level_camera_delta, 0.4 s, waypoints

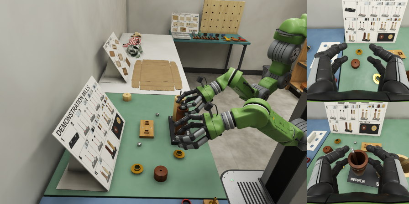R 155 500 780, -83 52 -20, -19 7 98, 39, tips 18 -27 146, 18 28 146, -18 31 147, -18 -31 147. L 113 466 549, -90 44 6, 6 0 100, 51, tips 18 34 146, 18 -33 147, -18 -34 146, -18 34 146. Base. Camera 1480, 2 52 85, 100 -5 0

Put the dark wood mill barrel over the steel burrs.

R496503486513500496501t500500500i500500500m500460484r500540484 L500500500501499499501t500500500i500500500m500500500r500500500 B499500500
